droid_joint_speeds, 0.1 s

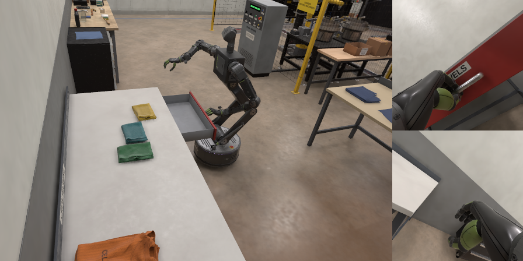R joints 61 83 -75 129 9 -55 85, 494 -347 954, 50 -7 -86, 85 -13 50, 47, tips 15 16 124, 21 78 125, 4 78 125, -13 78 122, -27 80 110. L joints -33 29 -36 99 56 58 -42, 284 188 702, 85 -1 -53, -53 0 -85, 0, tips 15 -49 121, 21 -53 125, 4 -48 123, -12 -49 120, -27 -62 109. Torso joints 386. Base. Camera 1163 2078 2001, -32 -75 -58, -94 34 8

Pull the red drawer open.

[0.00, 0.00, 0.00, 0.00, 0.00, 0.00, 0.00, 0.50, 0.000, 0.000, 0.000, 0.000, 0.000, 0.000, 0.000, 0.000, 0.000, 0.000, 0.000, 0.000, 0.000, 0.000, 0.000, -0.09, 0.02, -0.03, 0.01, -0.05, 0.09, 0.02, 1.00, 0.012, 0.000, 0.008, 0.000, 0.000, 0.000, 0.000, 0.000, 0.000, 0.000, 0.000, 0.000, 0.000, 0.000, 0.000, 0.000, 0.000, 0.000, 0.00]
